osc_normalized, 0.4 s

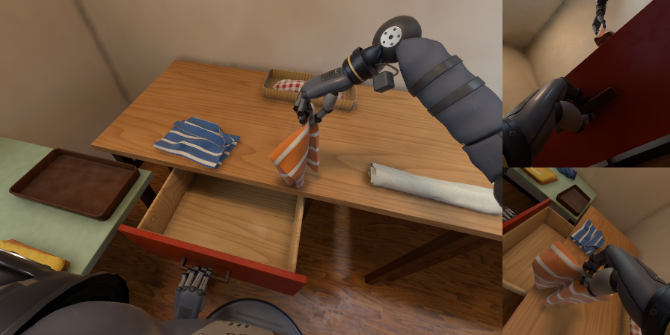R 575 -14 1048, -1 1 -100, -1 100 1, 0, tips 18 44 122, 22 60 125, 4 59 125, -12 55 122, -27 56 109. L 237 186 697, 91 2 -41, -41 1 -91, 3, tips 16 -34 123, 20 -54 125, 6 -49 124, -12 -56 121, -27 -61 109. Base. Head 15 52. Camera 125 20 1407, 59 16 -79, 26 -97 0

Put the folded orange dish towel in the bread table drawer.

[0.000, 0.000, 0.000, 0.000, 0.000, 0.000, 1.00, 0.000, 0.000, 0.000, 0.000, 0.000, 0.000, 0.000, 0.000, 0.000, 0.000, 0.000, 0.000, 0.000, 0.000, 0.000, -0.060, -0.006, 0.000, 0.000, 0.000, 0.000, 1.00, 0.000, 0.000, 0.000, 0.000, 0.000, 0.000, 0.000, 0.000, 0.000, 0.000, 0.000, 0.000, 0.000, 0.000, 0.000, 0.000, 0.000, 0.000, 0.000, 0.000]
